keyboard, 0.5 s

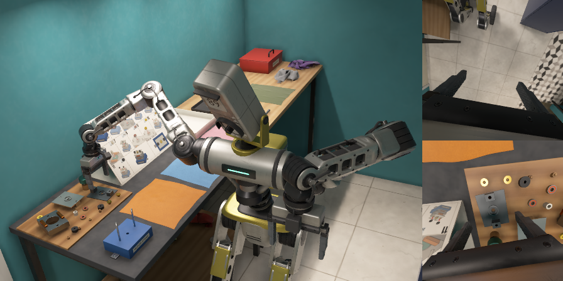R -513 893 1385, 0 100 0, -36 0 -93, 95. L 160 705 750, 0 100 0, 88 0 -47, 110. Base. Camera 970, -3 47 88, 100 7 0

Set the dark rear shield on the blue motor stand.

R> d1 f15 s2 x4
